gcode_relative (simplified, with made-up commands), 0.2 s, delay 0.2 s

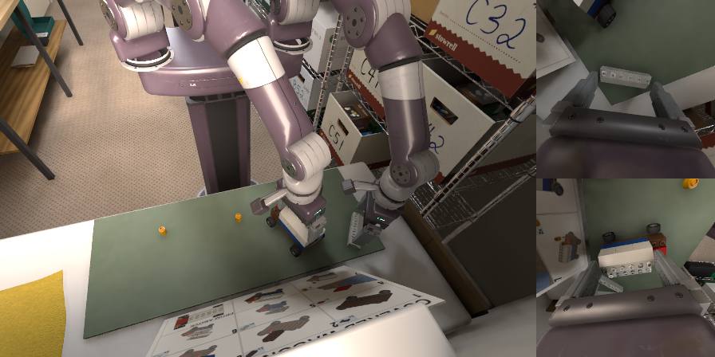R 508 67 110, -3 10 -99, -94 -33 -1, 94. L 536 233 58, -7 -9 -99, -82 58 0, 92. Base. Camera 772 -114 645, -58 22 -79, 30 95 5

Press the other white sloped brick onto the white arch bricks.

T1 G91 G1 X0.4 Y0.0 Z-0.2
T2 G91 G1 X-0.2 Y0.1 Z-5.1
